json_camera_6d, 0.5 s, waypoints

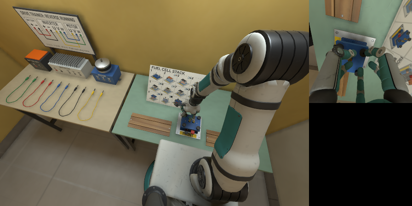R 231 72 867, 0 51 86, 82 -49 29, 45, tips 0 -30 146, 29 -10 147, 18 25 147, -18 25 147, -28 -10 146. Base. Camera 909, 0 -51 -86
{"arm": {"position": [0.231, 0.072, 0.867], "rotation": [-0.570, -0.705, 0.422, 0.821, -0.490, 0.293], "gripper": 0.045, "thumb": [0.000, -0.030, 0.146], "index": [0.029, -0.010, 0.147], "middle": [0.018, 0.025, 0.147], "ring": [-0.018, 0.025, 0.147], "little": [-0.028, -0.010, 0.146]}, "base": [0.000, 0.000, 0.000]}

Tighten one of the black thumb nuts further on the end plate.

{"arm": {"position": [0.264, 0.110, 0.844], "rotation": [-1.000, -0.024, 0.010, 0.026, -0.858, 0.514], "gripper": 0.045, "thumb": [0.000, -0.029, 0.146], "index": [0.029, -0.010, 0.146], "middle": [0.018, 0.025, 0.146], "ring": [-0.018, 0.025, 0.147], "little": [-0.028, -0.010, 0.147]}, "base": [0.000, 0.000, 0.000]}
